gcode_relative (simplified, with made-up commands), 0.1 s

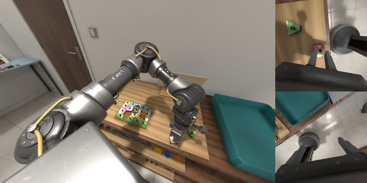R 421 -427 321, 0 0 -100, 0 -100 0, 110. L 420 39 61, 0 -12 -99, -100 1 -1, 24. Base. Head 41 39. Camera 115 55 567, 59 50 -64, 65 -76 0

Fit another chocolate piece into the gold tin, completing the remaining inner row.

T2 G91 G1 X-0.1 Y-0.3 Z-5.4
